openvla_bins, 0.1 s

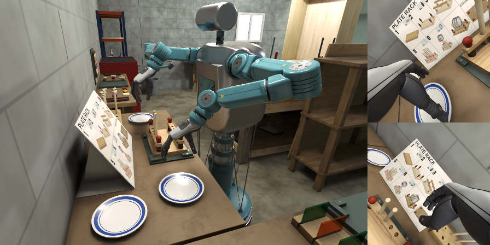R -182 -110 957, -1 93 38, -86 19 -48, 24, tips 15 27 124, 24 66 125, 7 66 125. L -15 115 778, -1 92 39, 95 -12 30, 96, tips 15 12 123, 21 -106 124, 4 -106 125. Base. Camera 516, 1 -92 -39

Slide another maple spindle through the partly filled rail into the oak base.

113 123 138 128 128 128 63 128 128 128 128 128 128 128 128 128 128 128 128 128 128 128 255 128 128 128 128 128 128 128 128 128 128 128 128
